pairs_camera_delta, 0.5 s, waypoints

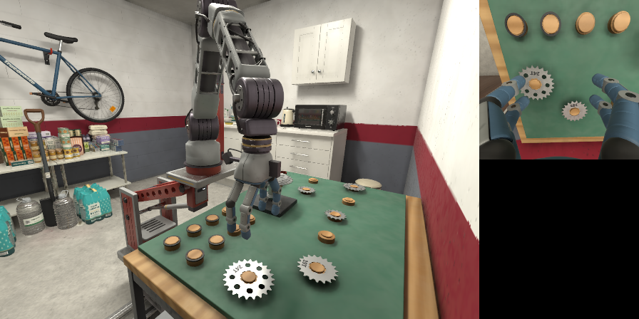R 34 127 473, 0 97 25, 61 -19 77, 99, tips 18 -58 146, 18 57 146, -18 57 147, -18 -58 146. Camera 359, 1 -97 -24

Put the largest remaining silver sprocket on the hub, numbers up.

position x=-21 y=+73 z=-58 rotation rx=-0.4 ry=+0.7 rz=+0.2 thumb thumb_x=+0 thumb_y=-1 thumb_z=+0 index index_x=+0 index_y=+1 index_z=+0 middle middle_x=+0 middle_y=+1 middle_z=+0 ring ring_x=+0 ring_y=+0 ring_z=+0
